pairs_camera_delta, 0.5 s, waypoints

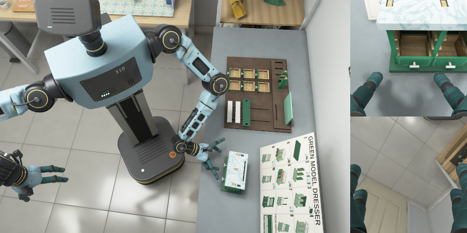R -432 224 841, 7 41 91, 88 -45 13, 112, tips 19 -66 131, 19 66 131, -19 66 131, -19 -66 131. L 209 199 1189, 86 36 35, -21 90 -39, 112, tips 19 92 115, 19 -92 115, -19 -44 131, -19 43 131. Base. Camera 1261, -7 -41 -91

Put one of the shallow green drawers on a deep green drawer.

R: position x=+0 y=-1 z=+0 rotation rx=-0.1 ry=-0.1 rz=+0.0 | L: position x=+40 y=-166 z=+60 rotation rx=+0.2 ry=-3.3 rz=-0.4 thumb thumb_x=+0 thumb_y=-1 thumb_z=+1 index index_x=+0 index_y=+0 index_z=+0 middle middle_x=+0 middle_y=+0 middle_z=+0 ring ring_x=+0 ring_y=+0 ring_z=+0 | base forward=+0 left=+0 turn_left=+0.0
